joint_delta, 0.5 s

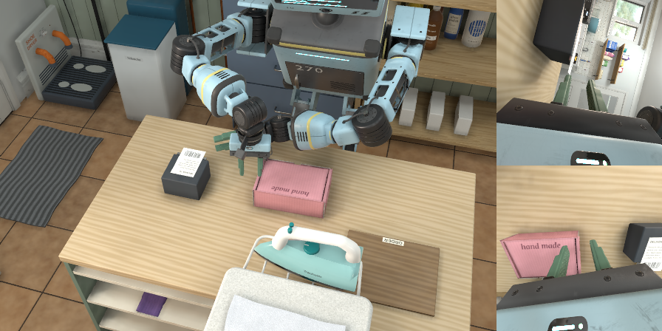R joints 137 25 -101 84 -80 84 -134, 589 -121 163, 9 0 -100, 20 -98 2, 40. L joints 113 -6 -115 96 -29 -47 -152, 447 -271 103, 47 -88 -7, 5 -5 100, 30. Torso joints 333. Base. Camera 1638 224 1363, -65 -22 -73, -28 96 -4

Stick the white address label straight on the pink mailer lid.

L492490496480500496497500
